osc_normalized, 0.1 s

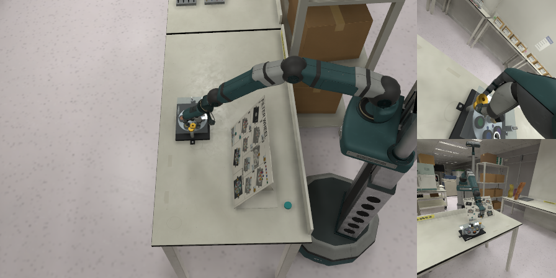R 771 184 1047, 1 -1 -100, 97 24 0, 13, tips 15 27 125, 15 64 126, 7 45 63. Base. Camera 249 1051 2565, 24 -46 -85, -93 -38 -6

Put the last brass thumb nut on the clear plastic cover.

[0.003, -0.001, -0.002, 0.000, 0.000, 0.000, 1.00, 0.000, 0.000, 0.000, 0.000, 0.000, 0.000, 0.000, 0.000, 0.000, 0.081, -0.002, -0.074]
